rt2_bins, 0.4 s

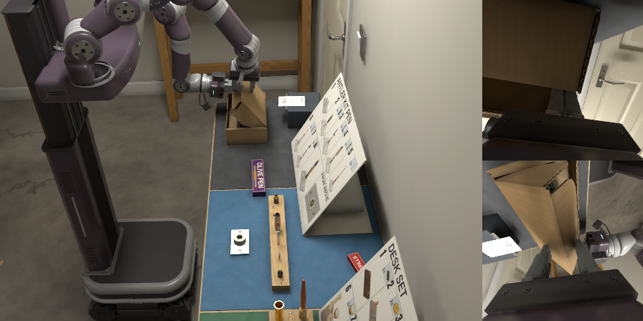R 488 7 156, -11 43 -90, -99 0 12, 47. L 490 100 96, 99 -2 -14, 3 100 1, 6. Base. Camera 567 -1591 1153, -5 77 -63, 100 2 -6

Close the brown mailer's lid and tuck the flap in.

0 128 128 127 128 129 127 130 128 128 128 128 128 128 242 128 128 128
